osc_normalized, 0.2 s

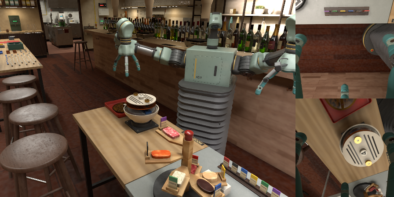R 363 -400 1101, 0 0 -100, -5 100 0, 142, tips 0 -82 146, 71 41 147, -71 41 147. L 527 363 1141, 0 0 -100, 0 -100 0, 142, tips 0 82 147, 71 -41 147, -71 -41 147. Base. Camera 1375 259 1411, -82 -43 -37, -46 89 0

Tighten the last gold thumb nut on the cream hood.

done
